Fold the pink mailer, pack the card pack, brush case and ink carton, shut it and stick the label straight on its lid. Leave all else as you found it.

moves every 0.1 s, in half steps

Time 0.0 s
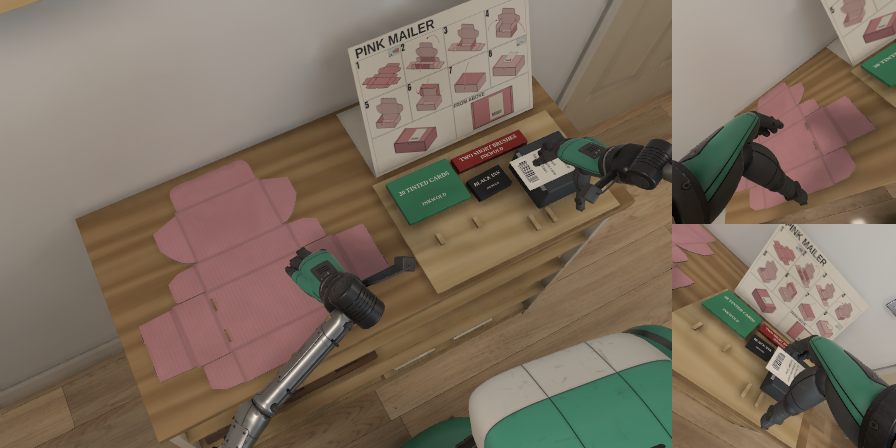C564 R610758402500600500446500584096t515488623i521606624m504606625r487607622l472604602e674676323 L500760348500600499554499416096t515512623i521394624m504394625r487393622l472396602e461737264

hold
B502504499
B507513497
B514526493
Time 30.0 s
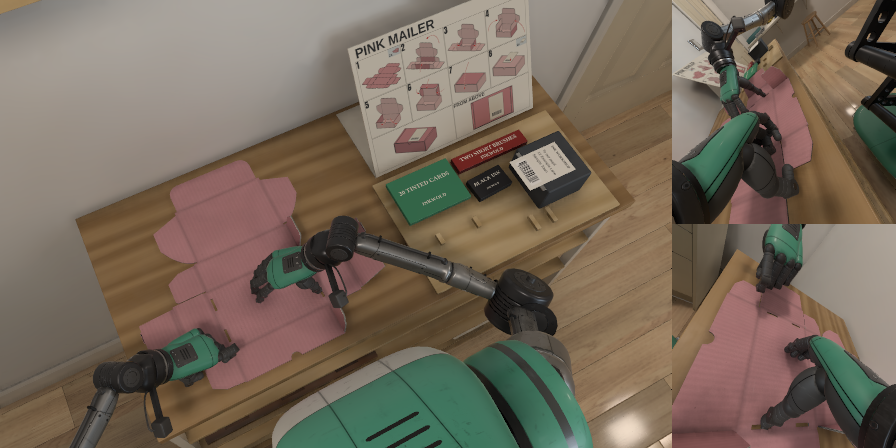C564 R480797359499600500401499487096t515488623i521605624m504606626r488607622l472605602e583762343 L447796320512599508416514447025t516481606i517426607m506456575r490460566l479461560e402736227

L500518500
L500516500
L500510500
Rm500501500
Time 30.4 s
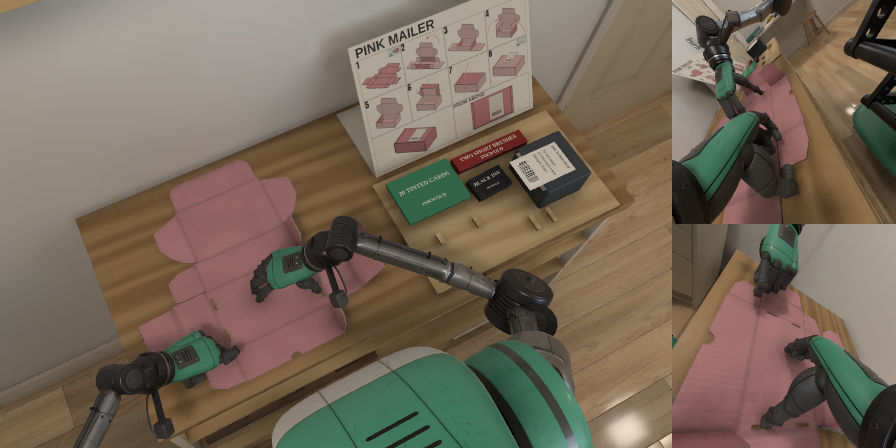C564 R480797359499600500401499487096t515488623i521605624m504606626r488607622l472605602e583762343 L447799320512599508416514447025t516481606i517426607m506456574r490460566l479461560e402737227

hold
hold
Rm500502500
hold
L499498502
hold
hold
hold
hold
Rm500502499
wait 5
Rm500501501
hold
hold
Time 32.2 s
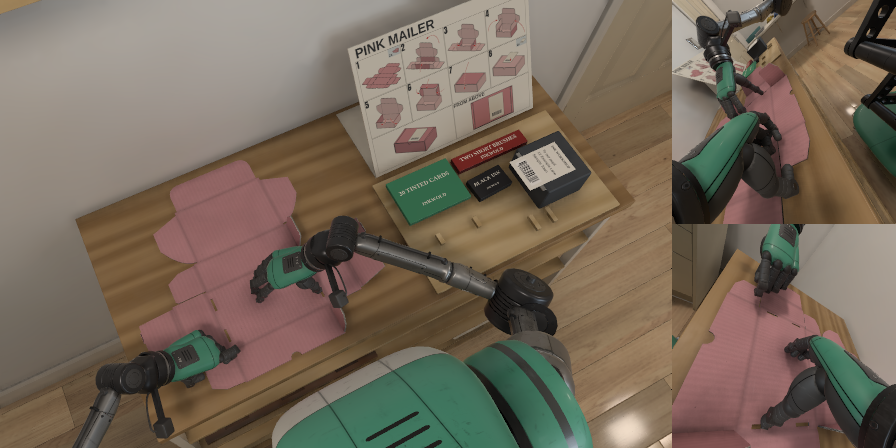C564 R480797359499600500401499487096t515488623i521605624m504606625r488607622l472605602e583762343 L447799321512599508416514447025t516481606i517426607m506456574r490460566l479461560e402737227

hold
hold
hold
hold
hold
Rm500502500
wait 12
R500506500m499502500
R500510500
R500516500
R502522501
R502526501 L499500502
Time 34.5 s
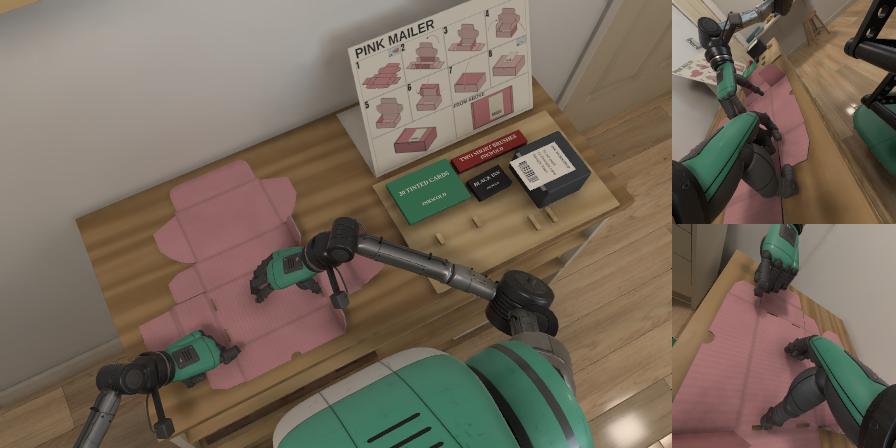C564 R480797359497600500401497486096t515487623i521605624m504606625r488607622l472605602e584763342 L448798320512599508416514447025t516481606i517426607m506456574r490460566l479461560e402737227

R502530501
R502532501
hold
Rt501502501
Rm499504502
Rt501503501
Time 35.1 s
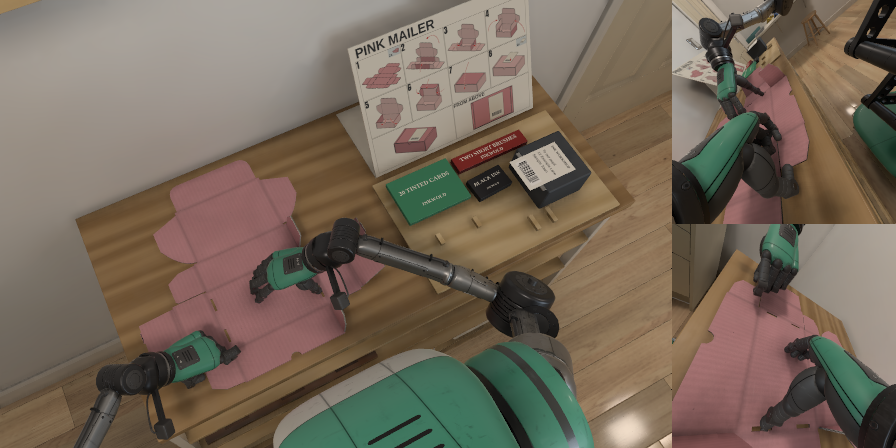C564 R479797359496600501401497487096t515486622i521605624m504605625r488607622l472605602e584763342 L448798320512599508416514447025t516481606i517426607m506456574r490460566l479461560e402737227

Rm499505502
R504536500 L496506503
Rt501503501 L496510503
R503538499t501504501 L495514504
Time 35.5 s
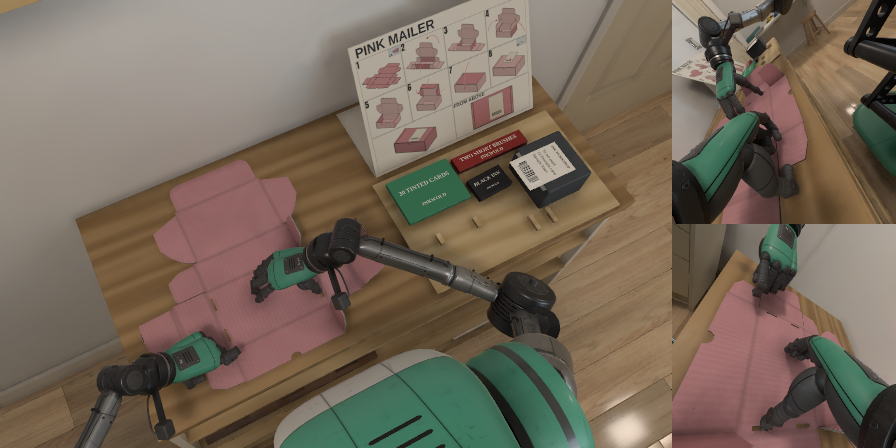C564 R480797359496600501401496487096t515487623i521605624m504605625r488607622l472605602e584763342 L448799320512599508416514447025t516481606i517426607m506456574r490460566l479461560e402737227

Rm499506501 L495514504
Rm498506501 L494514503
L494514503498500499500
Rt501505501 L494512503
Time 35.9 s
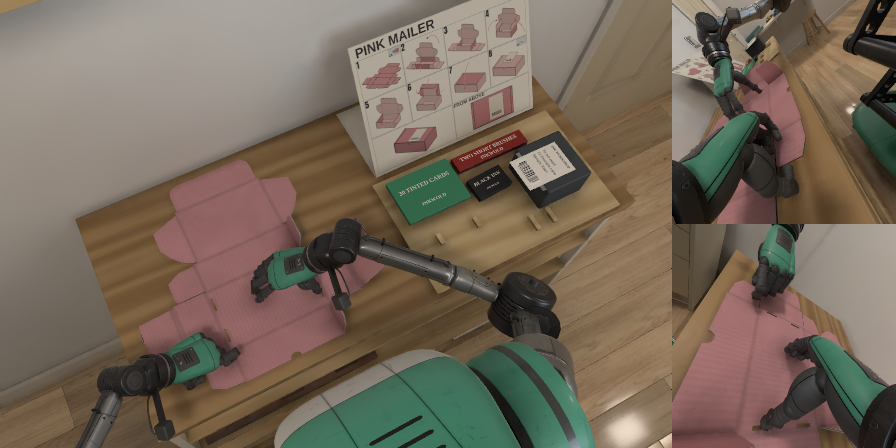C564 R480797359496600501401496487096t515487622i521605624m504606625r488607622l472605602e584763342 L447801320512599507416514447024t517480606i517426607m506456574r490460566l479461560e402738227

L498502504
Rt501506501m499506500 L498502504t500501501
Rt502506501
Rt502505501
Rt501503501m498505501
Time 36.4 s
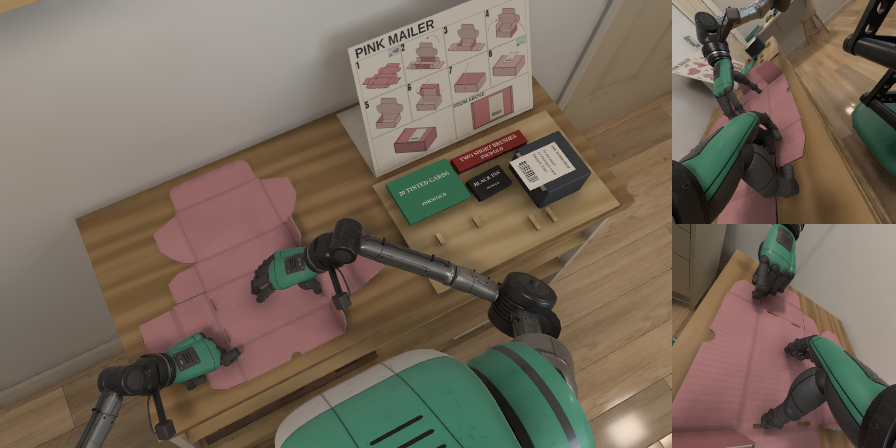C564 R480797359496600501401496487096t515489623i521605624m504607625r488607622l472605602e584763342 L447801320512599507416514447024t517480606i517426607m506456574r490460566l479461560e402738228

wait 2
Rm498505501
hold
Rt502505501 Lt500501500
hold
L494504506t499502500
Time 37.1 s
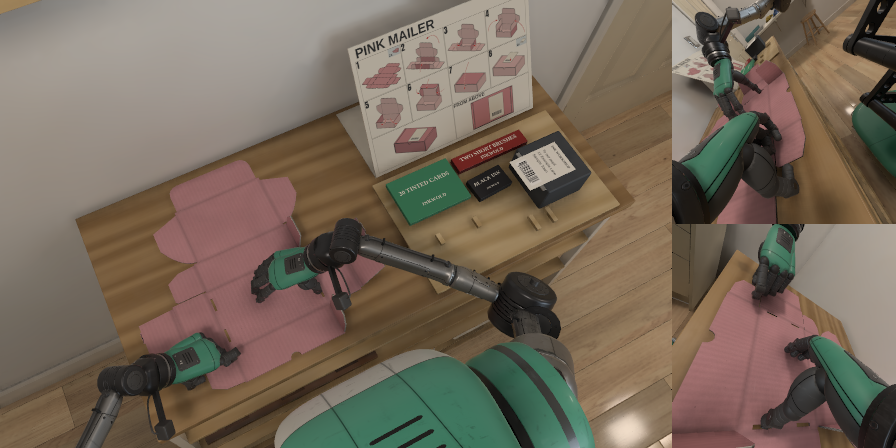C564 R480797359496600501401496486096t515488623i521605624m504607625r488607622l472605602e584763342 L447801320512599507416514447024t517480606i517426607m506456574r490460566l479461560e402738227

hold
Rm498505500 L500504509500498500500t500502501
L506504510t500501501
L510504512
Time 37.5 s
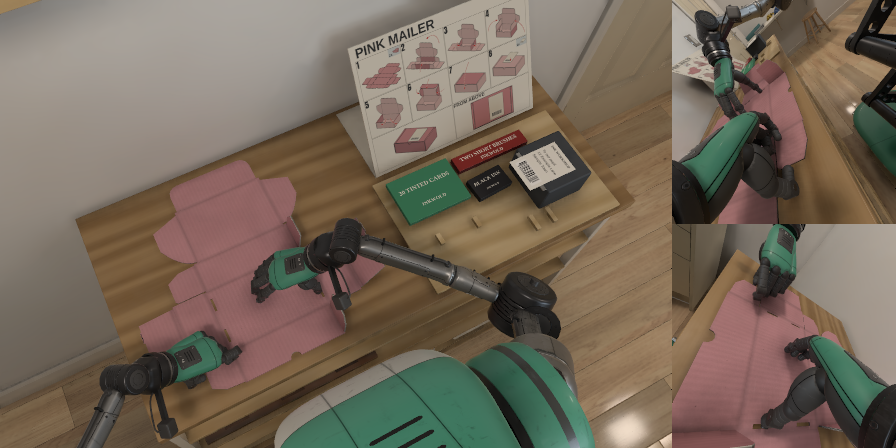C564 R480797359496600501401496486096t515488622i521605624m504607625r488607622l472605602e584763342 L448801321511599507417513446026t516482607i517426607m506456574r490460566l479461560e402738228

L510502512
L504494509t501499500
L505484507
R500536500t502504501m498505501 L509472509
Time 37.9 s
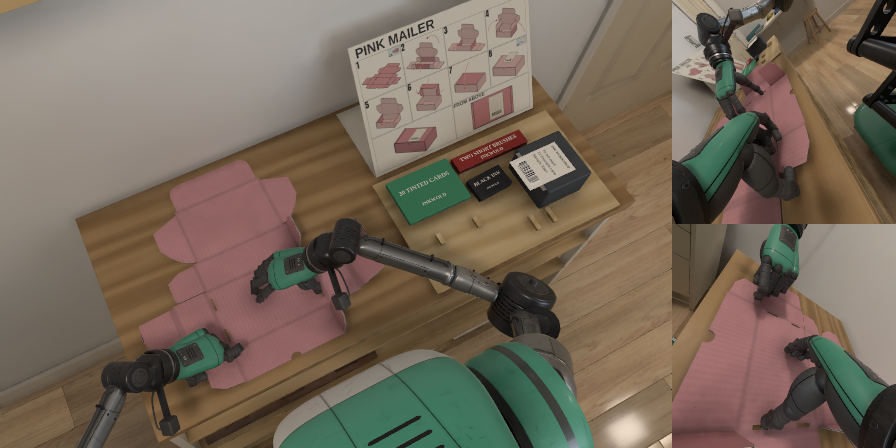C564 R480797359496600501401496486096t515488622i521605624m504606625r488607622l472605602e584763342 L449799322511599507417513446028t517484608i517426607m506456574r490460566l479461560e402739229

L514464512t501496498
L523460517
L532462521t501495497
R500538500 L541468524t500494497
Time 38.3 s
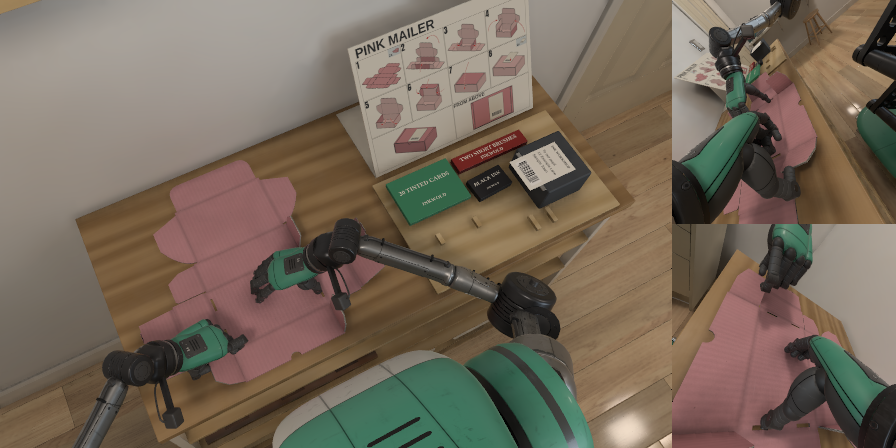C564 R480797359496600501401496486096t515487622i521605624m504606625r488607622l472605602e584763342 L452790324511599508417513446027t517483607i517426607m506456574r490460566l479461560e402737230

L550478529
Rm498506501 L556492532t501495498
L555506534
L550514533t502501501
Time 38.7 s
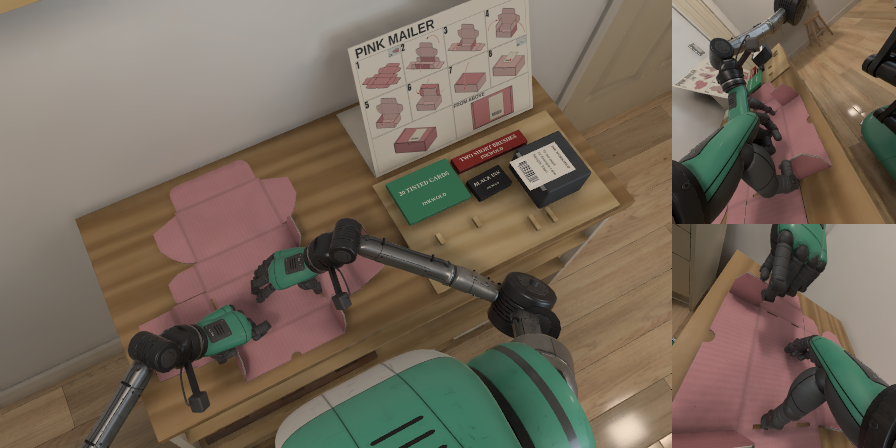C564 R480797359496600501401496486096t515488622i521605624m504607625r488607622l472605602e584763342 L464787329511599507417513446019t517475603i517426607m506456574r490460566l479461560e402741238

L548520530t502503502
L542526527t502505502e511520535
L535532523t501505502
L520538518501500498500
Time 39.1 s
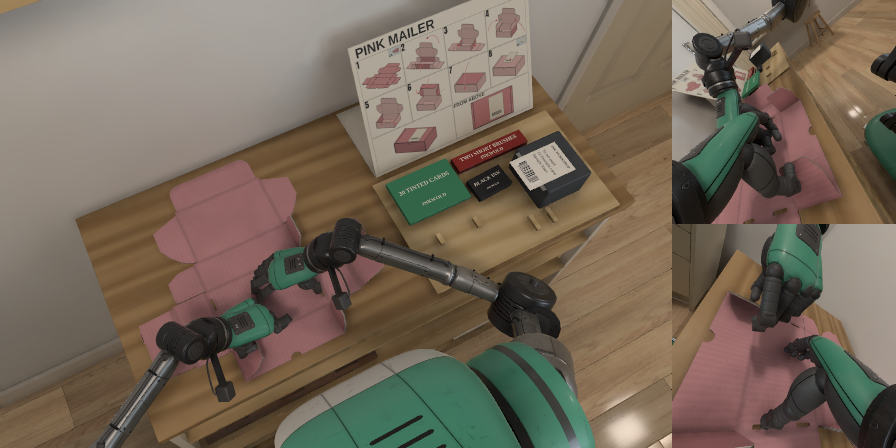C564 R480797359496600501401496486096t515488622i521605624m504606625r488607622l472605602e584763342 L472792333511599507417513446024t519480606i517426607m506456574r490460566l479461560e405745245

L510544512t500502501
Rm497505502 L501546507
L497536505
Rm497506501 L495522504
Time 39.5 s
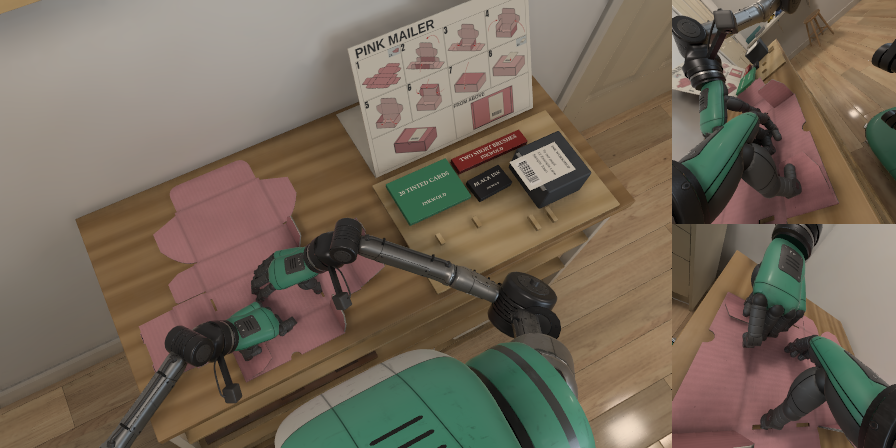C564 R480797359495600501401496486096t515488622i521605624m504606626r488607622l472605602e584763342 L473799334512599508417514446026t519482606i517426607m506456574r490460566l479461560e407749246

L491500500t499500500
L481476490497502501500
L466456479496504503500t498496500i500504500
L454458467497506505500t499490500i501510500
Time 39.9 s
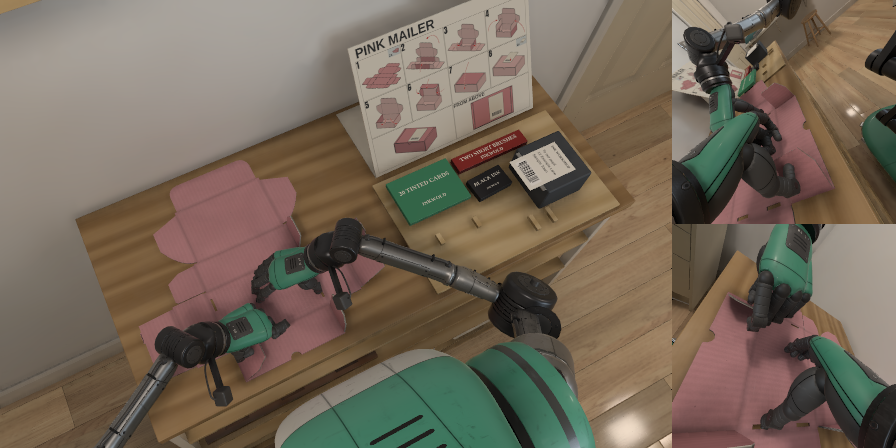C564 R480797359495600501401495486096t515488622i521605624m504606626r488607622l472605602e584763342 L469793331510599506416512448022t518479606i517428608m506456574r490460566l479461560e405746244

Rm497506500 L447476458494506506500t499489500i501512500
L443496458494506506500t500492500i501507500
L450508467t500494500i500505500
Rm497506500 L470508484497502501500t500499500i500501500
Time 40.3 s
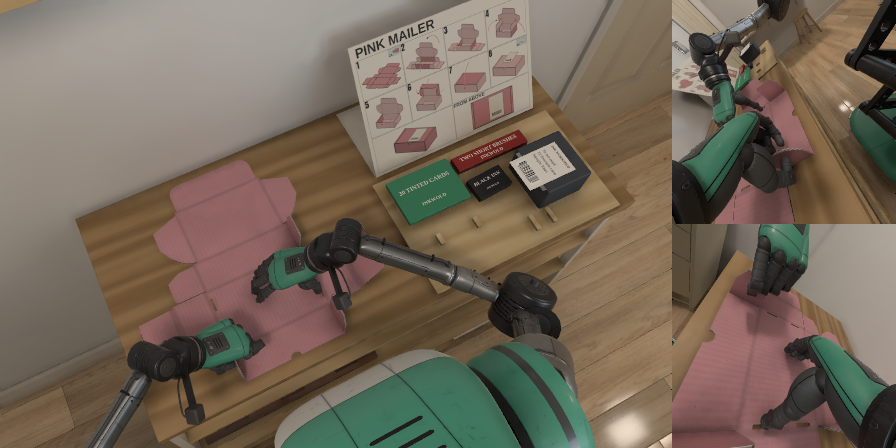C564 R480797359495600501401496486096t515488622i521605624m504606626r488607622l472605602e584763342 L459792322506600504414508450006t517469607i518438608m506456574r490460566l479461560e402740235

L488506498t500503499i501505498m500500499r500500498l500500499
Lt500502500i500502500m500500501r500500499l500501500
Rm497506500 Lt500497500i500504500m500500501
Li500504501r500500501l500500501
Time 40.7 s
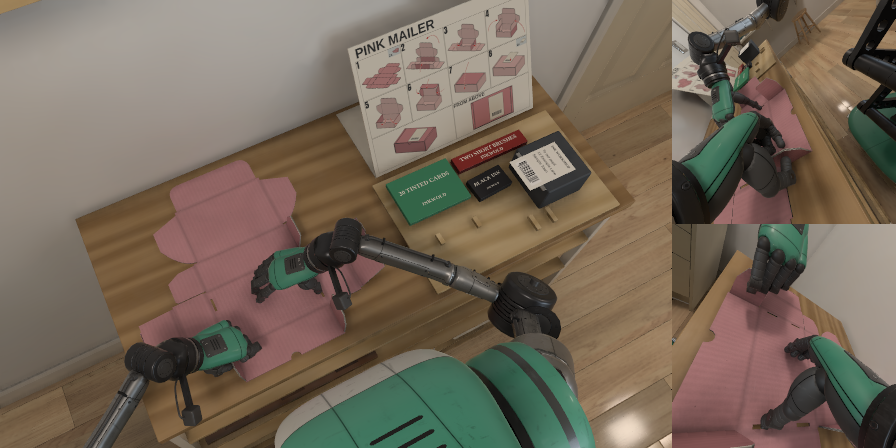C564 R480797359496600501401496486096t515488622i521605624m504606625r488607622l472605602e584763342 L459792322506600504413507450005t517469606i518441608m506457574r490460565l479461560e402739234

Lt500496500
Rm497506500 Lt500496500i500505500
Lt500501500i500505500
Li500505500
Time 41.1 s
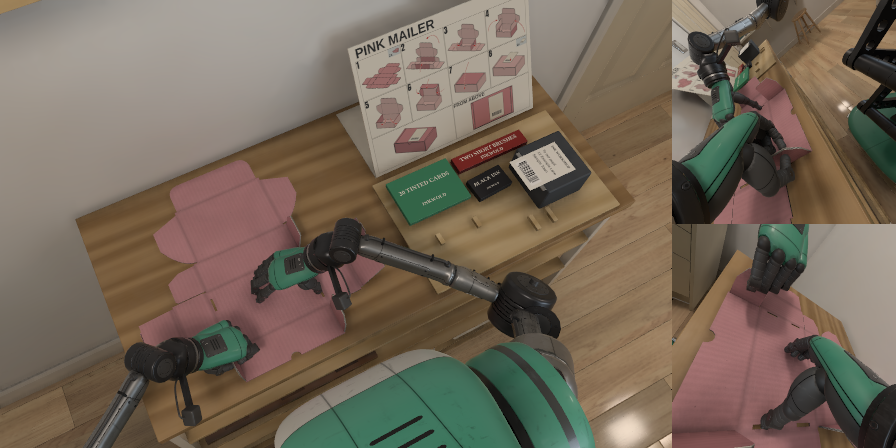C564 R480797359496600501401496486096t515488622i521605624m504607625r488607622l472605602e584763342 L459792322506600504413507450000t517467607i519447608m506456574r490460566l478461560e402739234

Lt501497498i501502498m500500499r500500499l501500499
Lt501490496i501506495m500500497r500500497l501500497
Lt501486493i502510493
Lt502487493m500500497r500500497l501500497
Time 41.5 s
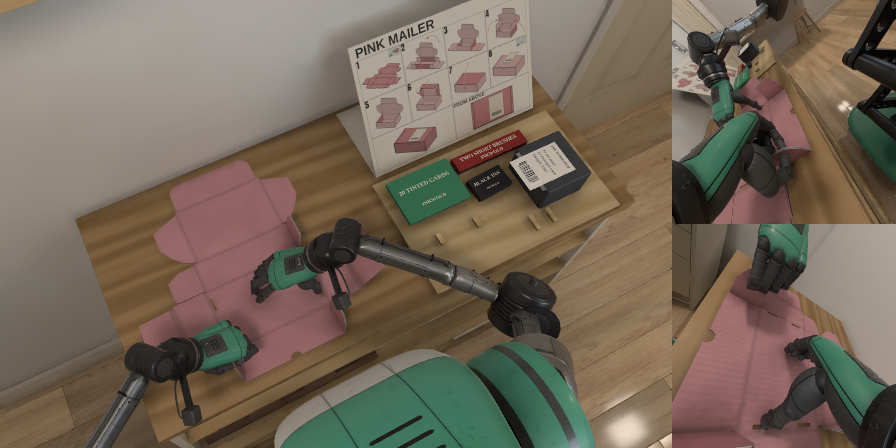C564 R480797359496600501401496486096t515488622i521605624m504606625r488607622l472605602e584763342 L459792322506600504413507450000t518465606i520450605m506456573r490460564l479461557e402739234

Lt502487493i502509495m500500497r500500497l501500497
Lt502486493m500500497r500500497
Lm500500497r500500497l500500498
Lm500500497r500500497l500500498
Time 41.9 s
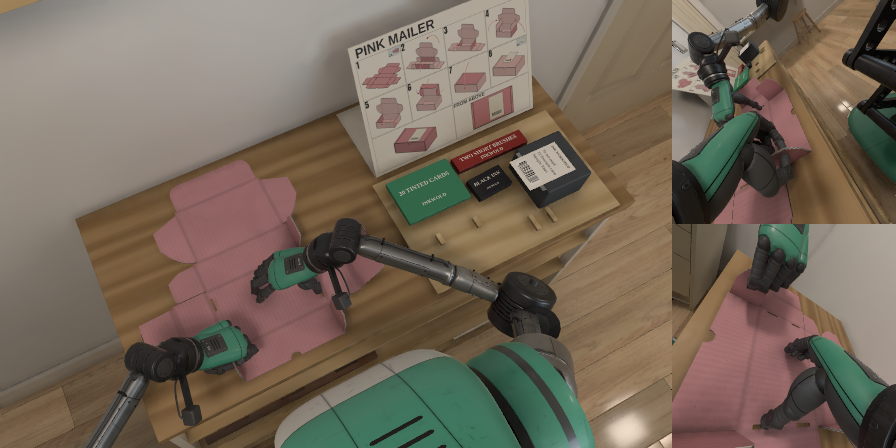C564 R480797359496600501401496486096t515488622i521605624m504607625r488607622l472605602e584763342 L459792322506600504413507451000t518464606i520450606m506454570r490460560l479461554e402739234

hold
Lm500500497r500499498l500499498
hold
Lm500500497r500499498
hold
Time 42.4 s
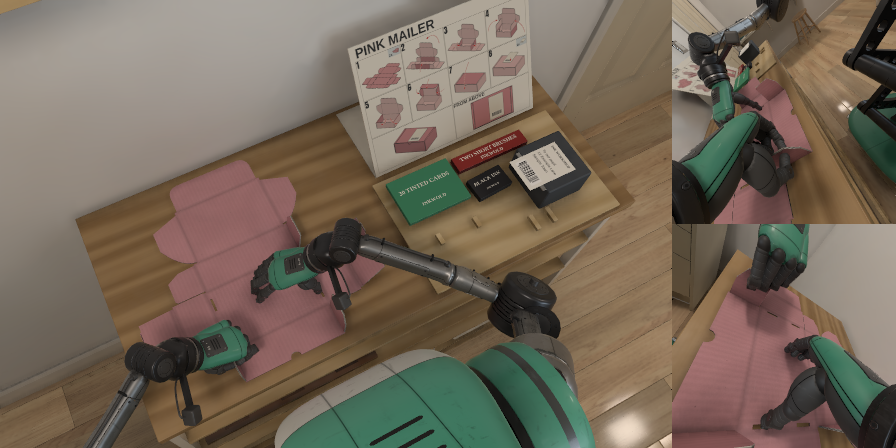C564 R480797359496600501401496486096t515488622i521605624m504607625r488607622l472605602e584763342 L459792322506600504413507450000t518464606i519450606m507454566r490459557l479460552e402739234

Lm500500497r499499499l500499499
hold
Rt501504501
Rm497505501 Lm500501499r500498499l500499499
hold
hold
hold
hold
Rm498506501
hold
hold
Rt502504501
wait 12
L494502506
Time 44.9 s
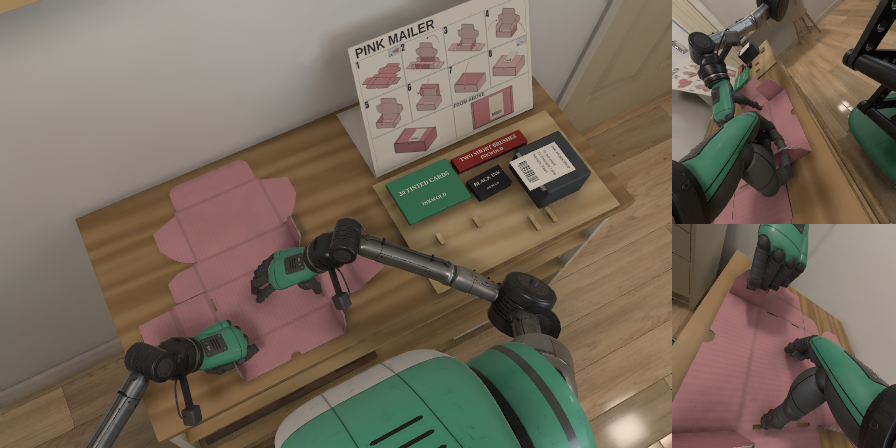C564 R480797359496600501401496486096t515488622i521605624m504607625r488607622l472605602e584763342 L459792322506600504413507450000t518464606i519450606m507455563r490457556l478458550e402739234

L492494516
L486486531
L481484540i502510493
L477486542
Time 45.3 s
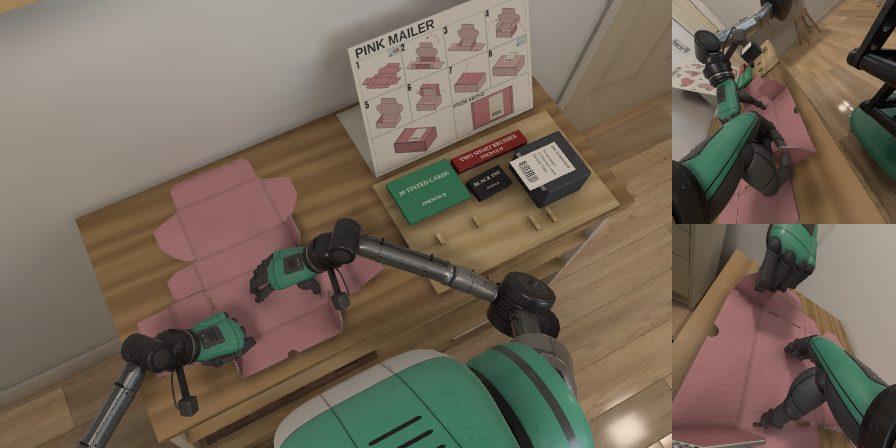C564 R479797359496600501401496487096t516489623i521605624m502608625r488607622l472605602e584763342 L457790326507600503413507450000t518464607i519450607m507455563r490457556l478458550e402740237

Rm500503500 L476490544
L476494546
L477504547e503504533
Rm502501501 L476512546t500488493i502511491
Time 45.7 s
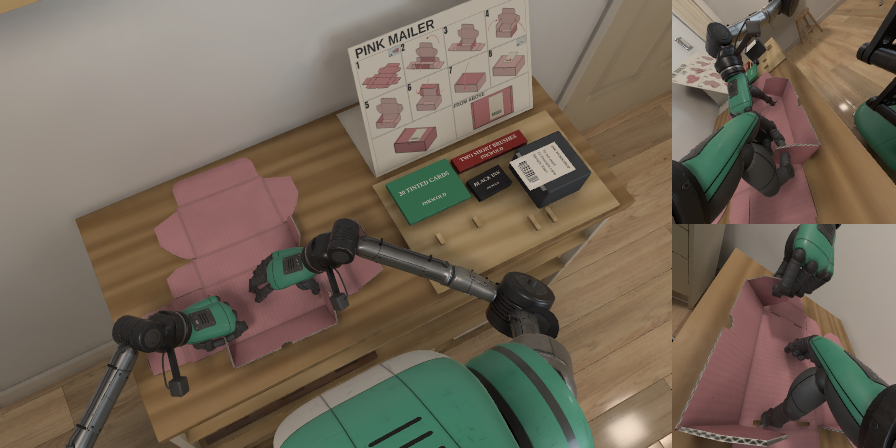C564 R479797359497600502401497487096t516490623i521605624m501609624r488607622l472605602e583763342 L453788333507600503413507451000t518463606i520449607m507455563r490457556l478458550e403741243

R503540499 L476522544
Rt500502500m503500502 L478528541
Rm504499502 L481536535t502489495
L483538532
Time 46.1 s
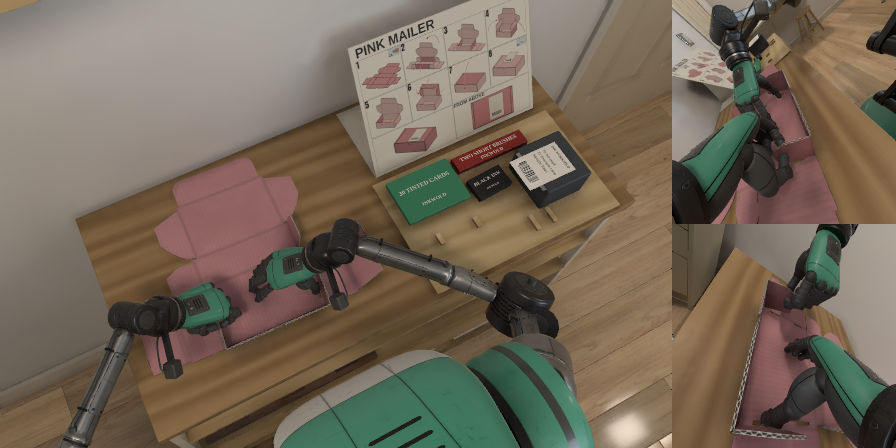C564 R479797359497600502401497487096t517491623i521605624m502609625r488607622l472605602e583763342 L450791340507600504413507451000t517463605i520449607m507455563r490457556l478458550e404743249

Rt499501500m504498502 L489532521
Rm504497502 L495520509
L505496491
Rt498502500m503496502 L512480477t502491497i502509494
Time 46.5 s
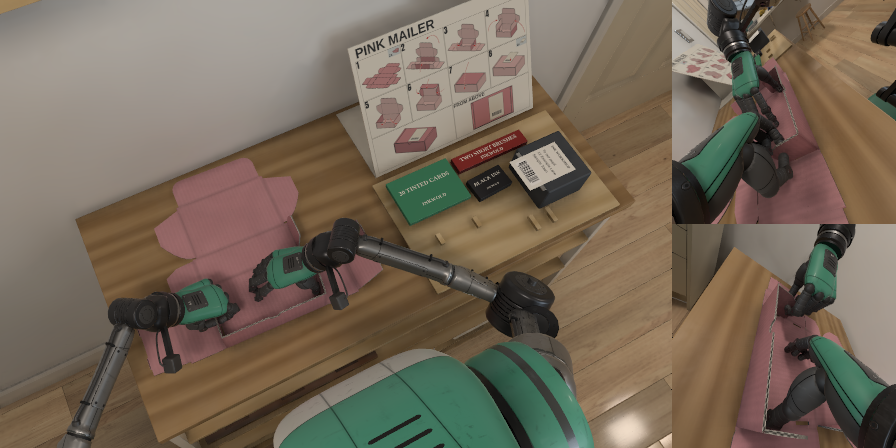C564 R479797360496600501401497488096t517490622i521605624m503609625r488607622l472605602e584763342 L449793342506600504413507451000t516464605i520449606m507455563r490457556l478458550e405744250

L521474464t501497499i501503498
Rt497502500m503495502 L522478459t500500499i500499500
Rm503495503 L514484474t500501499i500498500
Rt496502500m504494503 L505482491t500502499i499497500
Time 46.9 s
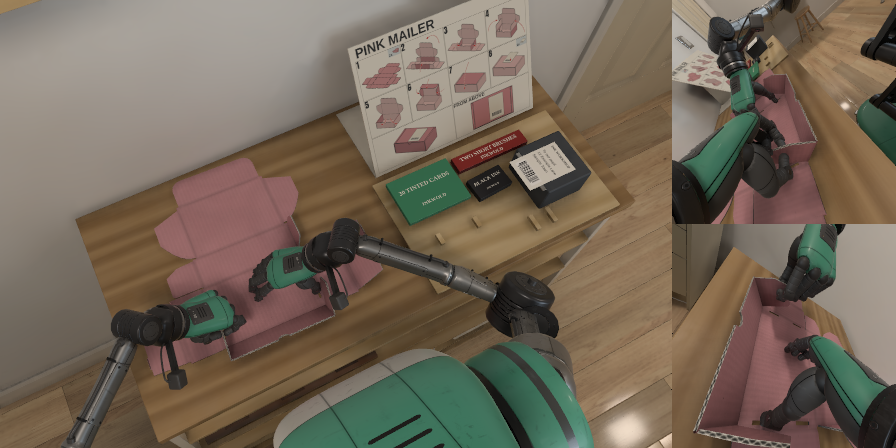C564 R479798360496600501401496488096t517490622i521605624m503609624r488607622l472605602e584763342 L452788335506600504413507450000t516465605i520448607m507455563r490457556l478458550e403742244

L499458502t500503500i500497500
Rm504493503 L493440501t500506500i499493500m500500502r500501501l500501501
L460454490504496493500t500510502i498486501m500501506r500501502l501503503
Rm504492503 L423484479508492484500t500514502i498482501r500502506l500501504e490474438
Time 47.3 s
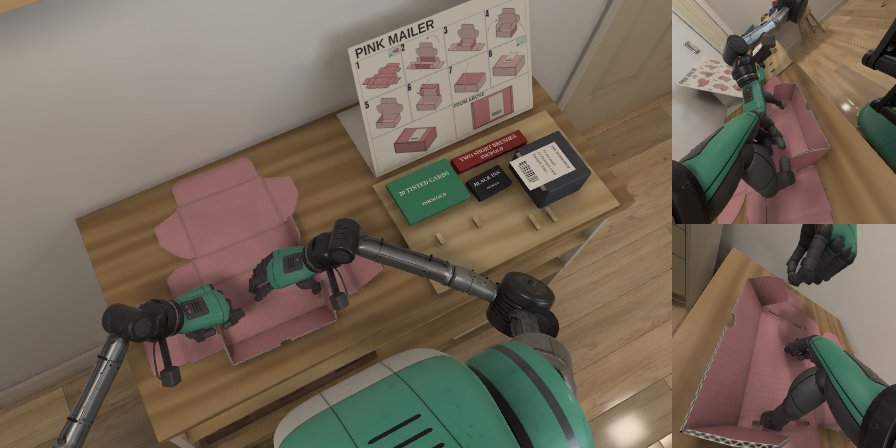C564 R479798360496600501401496488096t517490622i521605624m504609625r488607622l472605602e584763342 L450779334507600505414509450008t516471606i519440607m507456565r490458557l478459552e402738242

Rt496503500 L402516475508492484500t499511501i498485500m500500506r500501504l501502504e494478435
Rm504491503 L401530481505494491500t500506500i499492500m500500506r500501506l501501505
Rt495503500 L409544488t500501499i499497500r500501505
Rt495503501m504491503 L415552493496500503500l500499503
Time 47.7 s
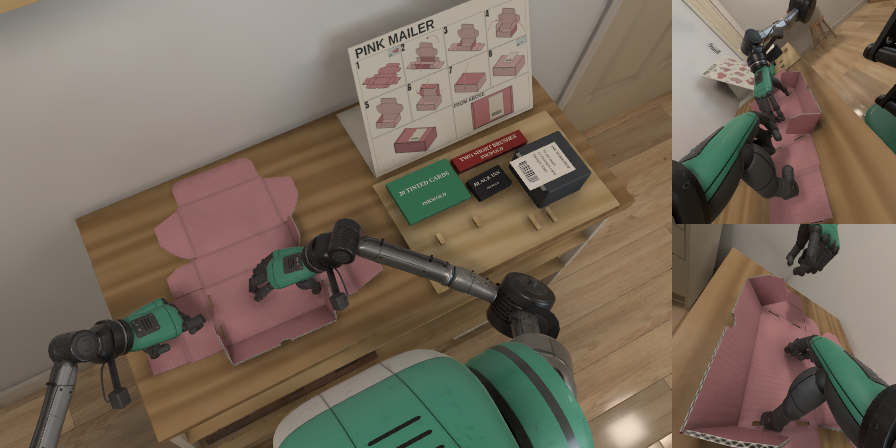C564 R479798360496600501401496488096t517490622i521605624m504609625r488607622l472605602e584763342 L432783330515598510417518447025t516482607i517426607m507456573r490460564l479461557e401736232

Rm504490503 L423558495495500504500r500500502l500500502
L436558497495500504500m500500501
Rm504490503 L460560499
Rm504490503 L485558503
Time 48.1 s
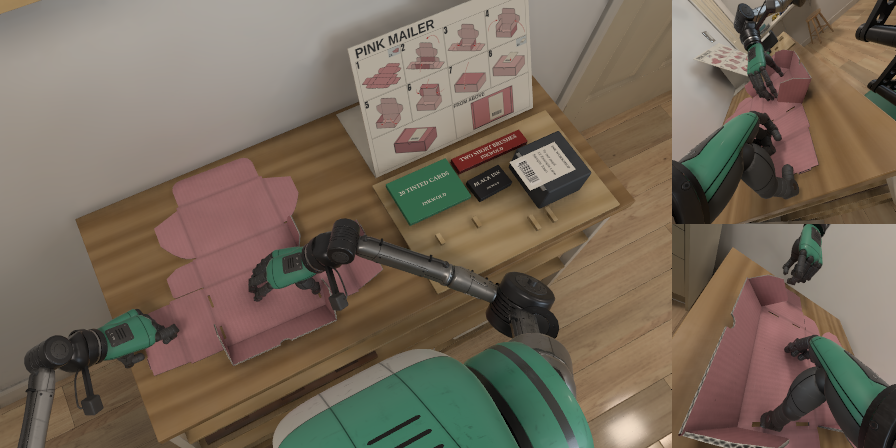C564 R479797360496600501401496489096t516489622i521605624m504608625r488607622l472605602e584763342 L419794328513599508417515446025t516481606i516426607m507456574r490460566l479461559e402739234

Rt495504500m504489503 L499546506t501500500
L505532507
L507518508
Rt494503500 L511508508t499500500
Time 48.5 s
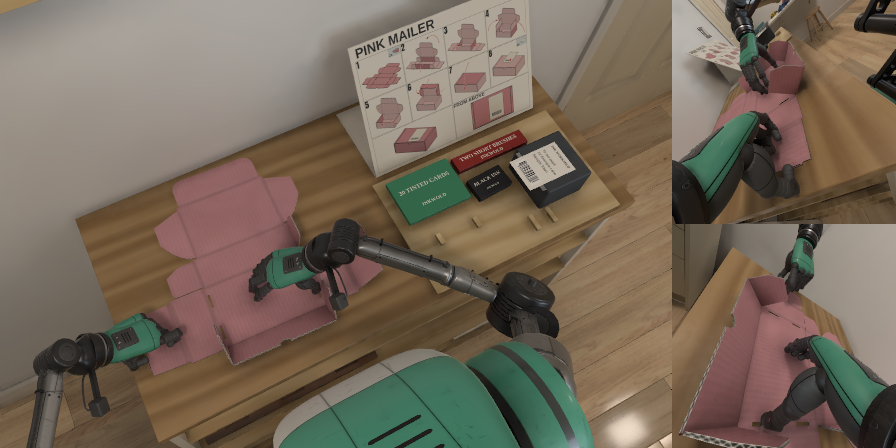C564 R479797360496600501401496489096t516489622i521605624m504608625r488607622l472605602e584763342 L420801329512599508417514446025t517481606i516426607m507456574r490460566l479461559e403741235

Rm504488503 L515508510t500499500
L515506510
Rm504487504 L510500510
Rt494504501 L505490507t501500501
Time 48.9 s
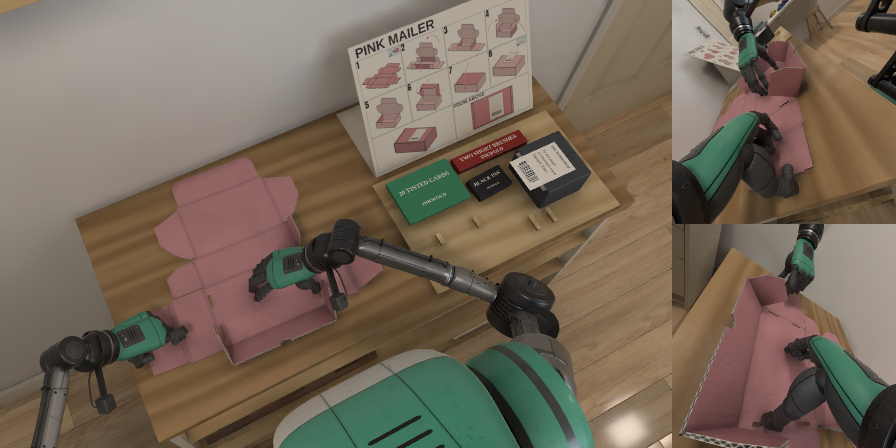C564 R479798360496600501401496489096t516489622i521605624m504608625r488607622l472605602e584763342 L422801330512599507417514446024t516480606i516426607m507456574r490460566l479461559e403742236

L505474507
Rm505487503 L507462508
Rm505487503 L516460513t499500500e494482503
L523460517
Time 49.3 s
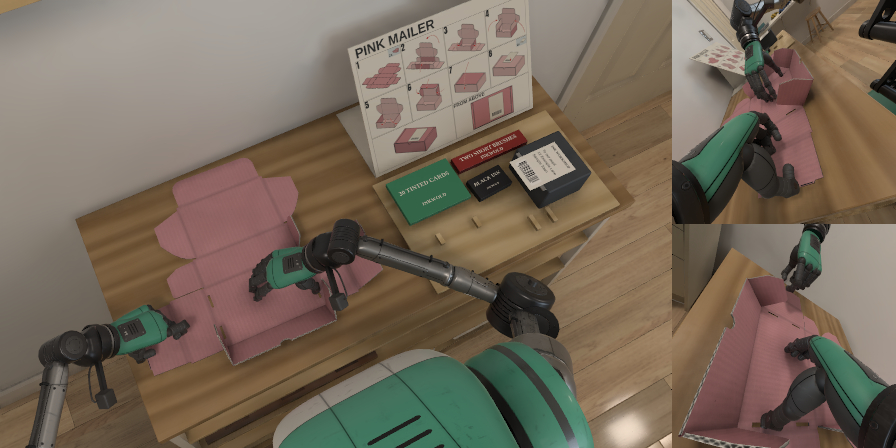C564 R479797360495600501401496489096t516489622i521605624m504607626r488607622l472605602e584763342 L424794331512599508417514446024t517480607i516426607m507456574r490460566l479461559e402740236

L532464521
L539470525
Rm505486502 L546482529
L546488529
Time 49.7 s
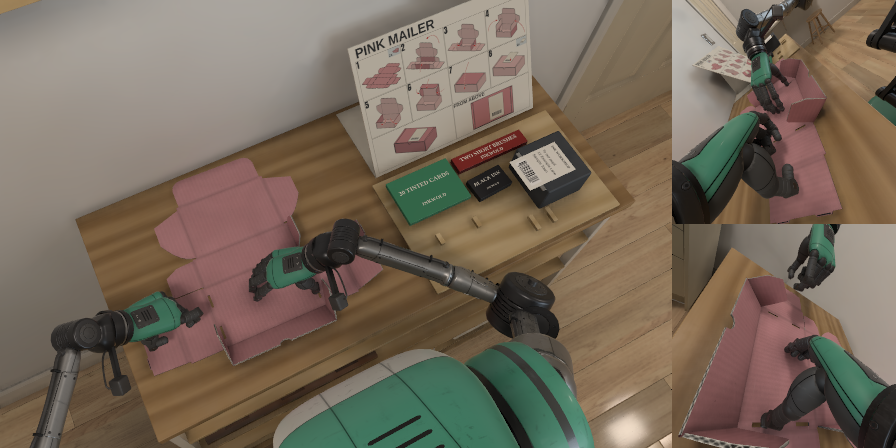C564 R479797360495600501401496489096t516489622i521605624m504607625r488607622l472605602e584763342 L432787336512599507417514446024t516480607i516426607m507456574r490460566l479461559e402739239

Rt493504500 L530496520
R509540496
hold
Rm505485503
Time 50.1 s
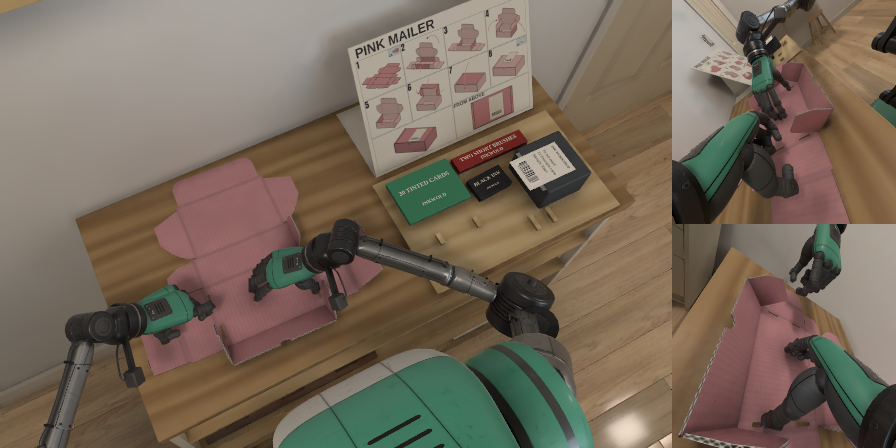C564 R479797360496600501401496489096t515489622i521605624m504608625r488607622l472605602e584763342 L436786338512599507417514446024t516480607i516426607m507456574r490460566l479461559e402740241

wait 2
Rm505484503
L497506505
hold
Rm505483503 L499506506
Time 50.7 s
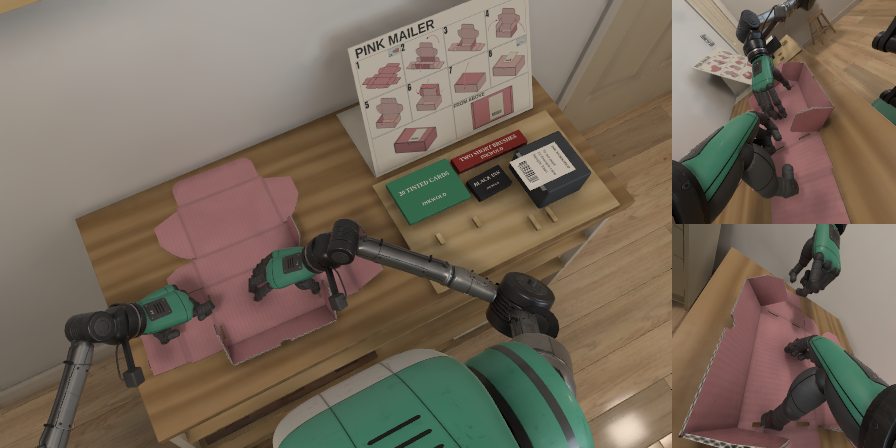C564 R479797360496600501401496489096t515489622i521605624m504608625r488607622l472605602e584763342 L436787338512599507417514446024t516480607i516426607m507456574r490460566l479461559e402740242

hold
hold
hold
Rm505482503
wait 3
Rm505481503 L476478507
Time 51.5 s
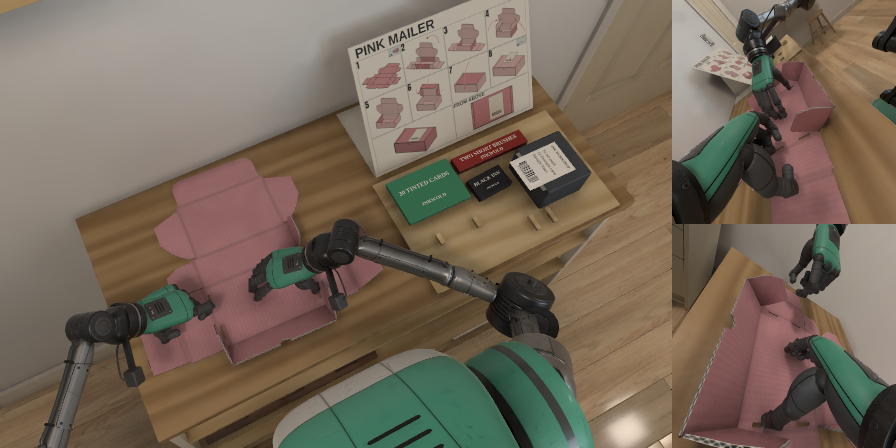C564 R479797360496600501401496489096t515489622i521605624m504608625r488607622l472605602e584763342 L436787338512599507417514446024t516480607i516426607m507456574r490460566l479461559e402740242

L454462519500500500500
L445470548
L455500576
Rm503484503 L462516593
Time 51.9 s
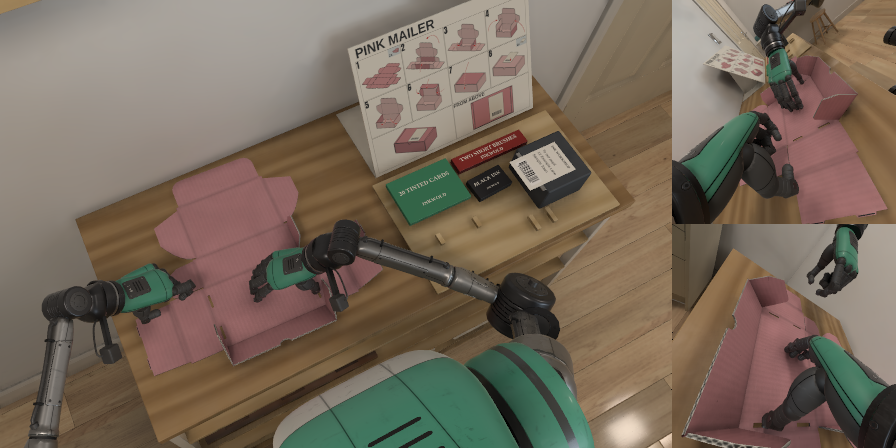C564 R479797359495600501401495488096t514489622i521605624m507603625r488607622l472605602e584763342 L427782348512599508417515447024t516480607i516426607m507456574r490460566l479461559e403740250

Rm502486503 L468528594e526506596
L482548581
Rm501489503 L498570563
Rm501490503 L511584526
